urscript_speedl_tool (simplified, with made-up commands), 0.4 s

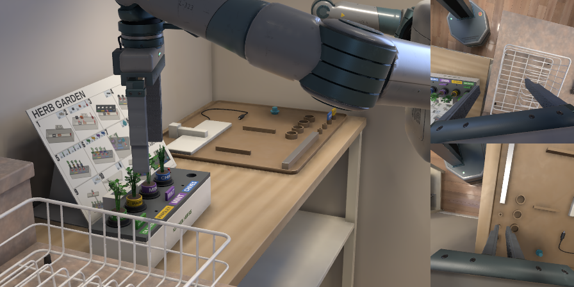R 320 569 2083, 0 100 -1, -92 0 40, 20. L -112 365 1021, 0 100 0, -7 0 -100, 128. Base. Camera 697, -1 33 94, 100 2 0

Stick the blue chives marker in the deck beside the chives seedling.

right: speedl(in_tool([-0.133, -0.016, 0.102, -0.01, 0.02, 0.02]), a=5)
right: rq_move(215)
left: speedl(in_tool([0.000, -0.001, 0.000, 0.00, 0.00, 0.00]), a=5)
left: rq_move(0)
set_base([0.000, 0.000, 0.000])
